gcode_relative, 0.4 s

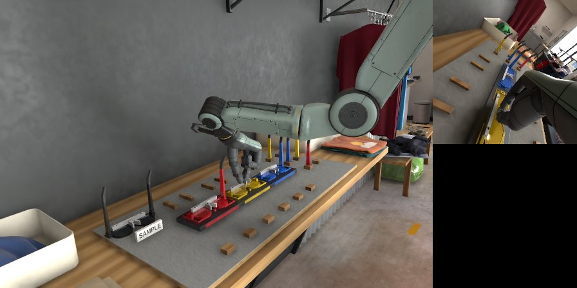R 544 211 70, 1 -3 -100, 27 -96 3, 1, tips 20 42 149, 22 70 150, 8 53 78, -13 51 69. Base. Camera -265 715 436, 86 -44 -26, -47 -88 -5

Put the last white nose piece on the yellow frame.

G91 G1 X-0.5 Y-0.4 Z-12.7 A0.0 B0.0 C0.5 S0.0
M100 (middle) 0.0 -0.1 1.1
